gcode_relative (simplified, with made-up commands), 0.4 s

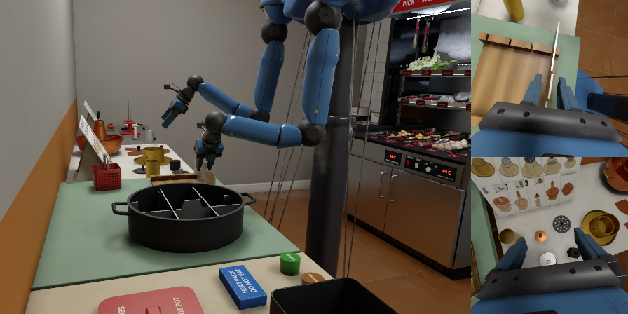R 523 -376 1006, 58 -21 -79, -6 -97 21, 94. L 406 -6 881, 6 -58 -81, -99 -10 1, 32. Base. Camera 656 1339 1210, -26 -94 -21, -97 26 4

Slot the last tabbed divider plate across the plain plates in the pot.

T2 G91 G1 X-0.9 Y0.4 Z-1.2 A0.0 B0.0 C0.0 S0.2
